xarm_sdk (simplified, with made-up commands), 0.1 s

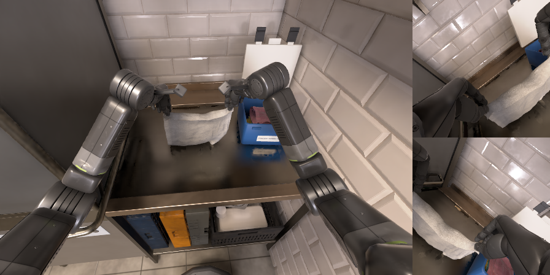R 589 -143 1096, 21 10 -97, 96 17 22, 0, tips 16 39 125, 22 53 127, 2 48 126, -13 47 121, -28 49 109. L 583 78 1096, 21 -9 -97, -97 10 -22, 0, tips 18 -37 125, 21 -52 126, 8 -50 126, -13 -47 122, -28 -49 110. Base. Head -6 46. Camera 74 -8 1476, 69 -7 -72, -10 -100 0
right.set_servo_cartesian([589.3, -142.7, 1096.3, 167.2, -3.4, 100.9])
right.set_gripper_position(0)
right.move_thumb(16.1, 38.7, 125.0)
right.move_index(22.1, 53.5, 126.6)
right.move_middle(2.0, 47.7, 125.6)
right.move_ring(-12.7, 46.8, 121.1)
right.move_little(-27.9, 49.5, 109.0)
left.set_servo_cartesian([583.4, 77.7, 1095.9, -167.3, -3.6, -96.6])
left.set_gripper_position(0)
left.move_thumb(17.6, -37.3, 125.1)
left.move_index(21.2, -52.5, 126.3)
left.move_middle(7.8, -49.6, 126.3)
left.move_ring(-12.8, -47.2, 121.9)
left.move_little(-28.1, -49.2, 109.5)
base.move(0.0, 0.0, 0.0)
head.move(-5.6, 45.7)

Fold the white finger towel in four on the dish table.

right.set_servo_cartesian([569.9, -142.9, 1125.2, 165.5, -4.0, 99.0])
right.move_thumb(20.1, 77.8, 104.2)
right.move_index(18.3, 27.7, 114.3)
right.move_middle(5.4, 37.2, 119.4)
right.move_ring(-12.7, 47.2, 121.1)
right.move_little(-27.8, 49.4, 109.0)
left.set_servo_cartesian([567.0, 77.9, 1124.9, -165.9, -4.0, -97.7])
left.move_thumb(19.9, -75.7, 104.7)
left.move_index(18.1, -29.1, 115.1)
left.move_middle(4.8, -37.6, 119.7)
left.move_ring(-12.8, -47.5, 121.9)
left.move_little(-27.9, -50.0, 109.5)
base.move(0.1, -0.2, 0.0)
head.move(-5.6, 45.8)
